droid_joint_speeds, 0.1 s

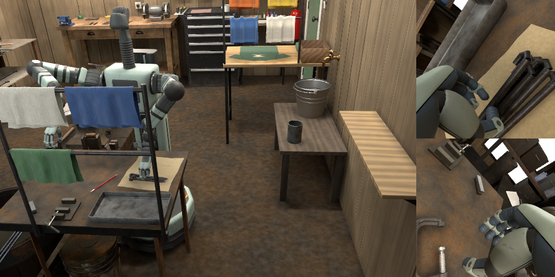R joints 135 63 44 137 59 24 -24, 426 -263 885, -1 0 -100, 100 -1 -1, 39, tips 12 13 104, 18 65 105, 3 65 105, -11 65 102. L joints 109 30 31 127 37 48 -7, 424 191 740, -1 1 -100, -100 -5 1, 6, tips 15 -26 90, 15 -52 92, 5 -36 60, -8 -34 53. Torso joints 663. Base. Camera 1741 892 1724, -85 -24 -47, -25 97 -4

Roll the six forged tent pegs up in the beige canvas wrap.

[0.00, 0.00, 0.00, 0.00, 0.00, 0.00, 0.00, 0.51, 0.000, 0.000, 0.000, 0.000, 0.000, 0.000, 0.000, 0.000, 0.000, 0.000, 0.000, 0.000, 0.00, 0.00, 0.00, 0.00, 0.00, 0.00, 0.00, 0.92, 0.000, 0.000, 0.000, 0.000, 0.000, 0.000, 0.000, 0.000, 0.000, 0.000, 0.000, 0.000, 0.000, 0.000, 0.000, 0.00]
